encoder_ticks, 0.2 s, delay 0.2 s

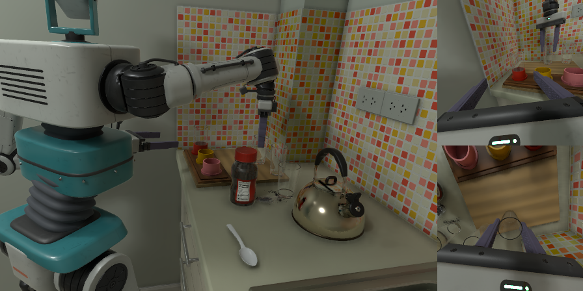R joints 102 29 -115 51 -69 82 -93, 615 -297 107, 0 0 -100, 93 37 0, 57. L joints -6 26 -49 131 134 42 55, 436 26 98, 92 -36 -13, -36 -93 -1, 128. Torso joints 386. Base. Camera -403 -654 437, 84 45 -32, 48 -87 5
3209,2373,735,2627,1259,2981,989,57,1981,2343,1485,3536,3568,2531,2678,128,386,0,0,2048

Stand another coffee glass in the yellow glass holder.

3285,2392,724,2752,1275,2998,1083,52,1980,2343,1486,3535,3566,2529,2680,128,386,0,0,2048
